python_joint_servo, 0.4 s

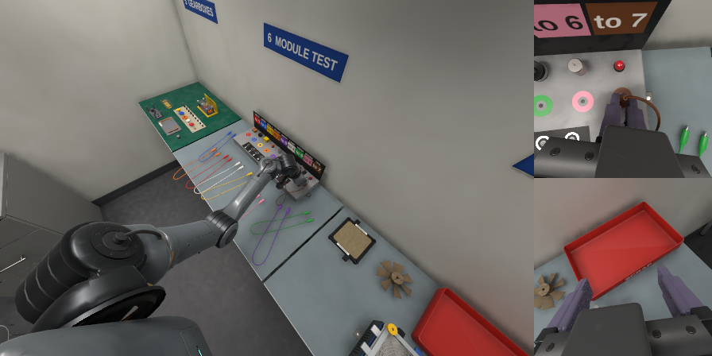R joints -6 -2 20 133 16 -78 -13, 454 -431 226, 68 -30 -67, -41 -91 0, 94. L joints 26 9 15 71 -45 -66 14, 656 326 69, 48 -13 -87, -27 -96 0, 11. Torso joints 475. Base. Head 50 55. Camera 206 56 798, 37 45 -82, 77 -64 0
right.servo_j([-0.109, -0.043, 0.347, 2.325, 0.276, -1.366, -0.229])
right.gripper.move(0.094)
left.servo_j([0.462, 0.155, 0.258, 1.231, -0.781, -1.151, 0.240])
left.gripper.move(0.011)
torso.move(0.475)
base.move(0.000, 0.000, 0.000)
head.move(0.881, 0.956)

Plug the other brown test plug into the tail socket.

right.servo_j([-0.110, -0.046, 0.351, 2.328, 0.274, -1.368, -0.232])
left.servo_j([0.440, 0.162, 0.238, 1.226, -0.755, -1.127, 0.233])
left.gripper.move(0.000)
